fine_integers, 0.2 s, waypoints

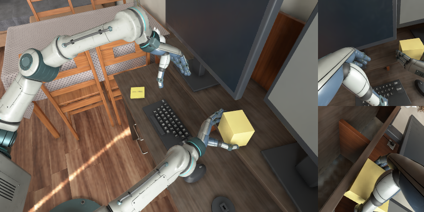R 860 83 177, 99 -10 -6, 10 99 1, 93, tips 15 -12 120, 21 108 116, 4 110 120, -13 111 116, -29 107 95. L 697 235 320, 8 -33 -94, -91 -41 6, 93, tips 15 10 122, 21 -103 119, 4 -105 123, -13 -106 119, -28 -102 98. Camera 563 -244 745, 10 65 -75, 98 -18 -2
85976,8251,17673,905,16317,-711,9310,1513,-1237,11991,2121,10800,11644,393,10968,12008,-1253,11087,11591,-2859,10681,9482,69707,23530,32037,24224,-15524,3726,9310,1498,1007,12194,2133,-10317,11914,399,-10498,12289,-1254,-10558,11938,-2828,-10156,9839

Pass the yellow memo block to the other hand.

85921,8332,17773,906,16313,-708,9310,1514,-1540,11885,2116,10899,11588,393,11053,11945,-1259,11067,11599,-2860,10632,9476,69719,23529,32044,24225,-15520,3724,9310,1498,968,12203,2128,-10256,11936,399,-10493,12290,-1256,-10561,11937,-2829,-10153,9841
